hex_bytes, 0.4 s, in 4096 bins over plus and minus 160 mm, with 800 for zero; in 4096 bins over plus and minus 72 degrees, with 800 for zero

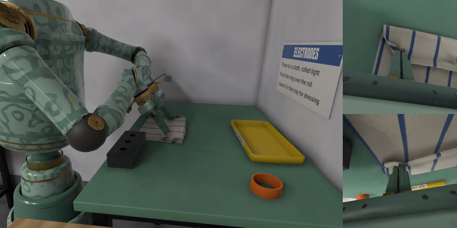R -14 292 750, 56 83 -5, 11 -1 99, 2. L -1 292 906, 58 81 -6, -11 1 -99, 2. Base. Camera 1184, 1 30 95, 100 -3 0

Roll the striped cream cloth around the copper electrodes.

80D7CB805800800800C437ED7C380E800800800C3E800800800
